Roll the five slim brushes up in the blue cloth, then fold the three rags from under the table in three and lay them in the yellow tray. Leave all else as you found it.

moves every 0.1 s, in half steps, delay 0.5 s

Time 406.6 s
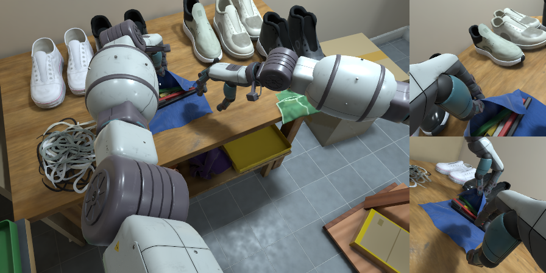C556 R509660398470595504427474563058t521519653i530597655m506597655e646608326 L468654422517598508499508400000t520453652i529438654m507439652e477588282

L520502484507496502500
L518500484507496504500
L515500487507496502500
L512502490504496501500
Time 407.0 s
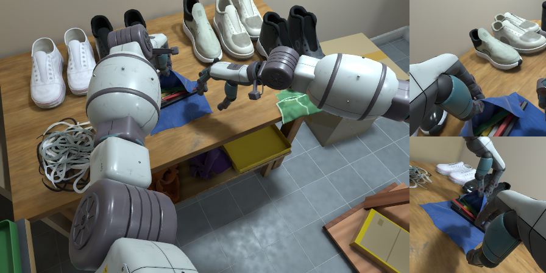C556 R510660398469595504427474563058t521519653i530597655m506597655e647607327 L472652421516598513502512401000t521453652i529438654m507439652e472594276

L507502494
hold
hold
hold
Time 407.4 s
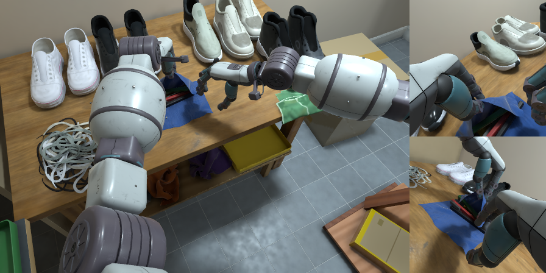C556 R510660398469595504427474563058t521519653i530597655m506597655e647607327 L476652417513597518505518402000t521453652i529438654m507439652e468601269

hold
hold
hold
hold
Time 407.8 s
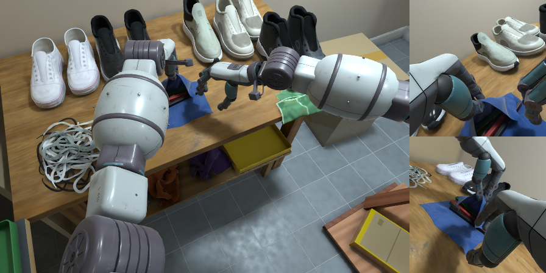C556 R510660398469595504427474563058t521519653i530597655m506597655e647607327 L477652416513597520507519402000t521453652i529438654m507439652e468604266

L497502497504498501500
L495504491509494503500
L492508486514490504500
L493508483516488506500
L492510481518488505500
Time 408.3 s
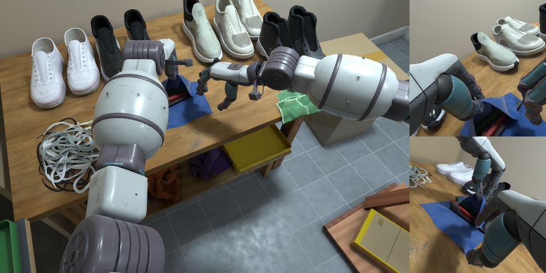C556 R510660398469595504427474563058t521519653i530597655m506597655e647607326 L477652416513597520507519402000t521453652i529438654m507439652e468603266

L494512481519488507500
L497514482519488507500
L501514483519488507500
L502514485519488507500
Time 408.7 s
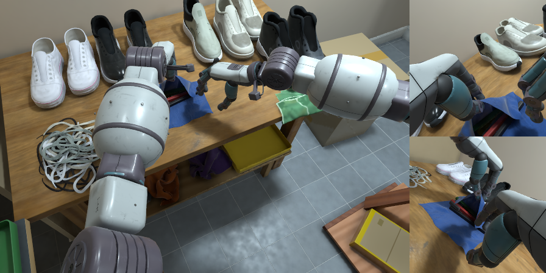C556 R510660398469595504427474563058t521519653i530597655m506597655e647607326 L476653415510596526510525404000t521454652i529438654m507439652e467607262

L504514486519488509500
L504516486519488509500
L506518486519488509500
L506518486519488509500
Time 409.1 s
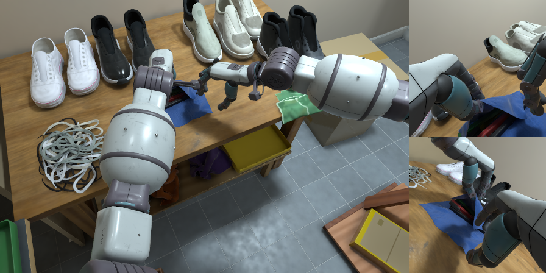C556 R510660398469595504427474563058t521519653i530597655m506597655e647607327 L474655412503592539517538409000t521454652i529438654m507439652e468617252

L507516488519488507500
L505514490516490506500
L502512493510494505500
L501508496506496505500
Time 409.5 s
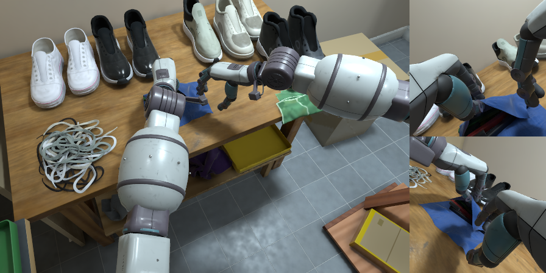C556 R510660398469595504427474563058t521519653i530597655m506597655e647607327 L474658409494585552523552418000t521454652i529438654m507439652e480631243

hold
hold
hold
hold
